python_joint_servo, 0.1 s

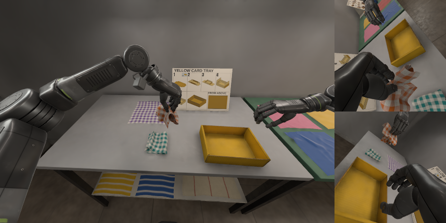R joints 75 65 -52 62 132 -96 -78, 483 -406 1013, 6 37 -93, 15 91 37, 37, tips 15 21 125, 21 73 125, 4 73 125, -13 74 121, -27 76 109. L joints 102 28 -75 91 105 -72 -21, 479 2 1081, 9 1 -100, -10 100 0, 0, tips 14 -36 125, 21 -52 126, 2 -50 126, -13 -47 122, -28 -49 109. Torso joints 255. Base. Head 2 34. Camera 119 1 1356, 78 3 -62, 4 -100 0
right.servo_j([1.302, 1.137, -0.909, 1.081, 2.310, -1.670, -1.355])
right.gripper.move(0.037)
right.move_thumb(0.015, 0.021, 0.125)
right.move_index(0.021, 0.073, 0.125)
right.move_middle(0.004, 0.073, 0.125)
right.move_ring(-0.013, 0.074, 0.121)
right.move_little(-0.027, 0.076, 0.109)
left.servo_j([1.778, 0.485, -1.301, 1.585, 1.839, -1.257, -0.365])
left.gripper.move(0.000)
left.move_thumb(0.014, -0.036, 0.125)
left.move_index(0.021, -0.052, 0.126)
left.move_middle(0.002, -0.050, 0.126)
left.move_ring(-0.013, -0.047, 0.122)
left.move_little(-0.028, -0.049, 0.109)
torso.move(0.255)
base.move(0.000, 0.000, 0.000)
head.move(0.036, 0.594)

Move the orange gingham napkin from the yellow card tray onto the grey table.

right.servo_j([1.303, 1.137, -0.909, 1.080, 2.309, -1.671, -1.354])
right.move_thumb(0.015, 0.021, 0.124)
right.move_ring(-0.013, 0.073, 0.121)
right.move_little(-0.027, 0.075, 0.109)
left.servo_j([1.773, 0.511, -1.294, 1.584, 1.858, -1.277, -0.395])
left.move_thumb(0.020, -0.076, 0.103)
left.move_index(0.019, -0.030, 0.115)
left.move_middle(0.005, -0.037, 0.119)
head.move(0.034, 0.594)
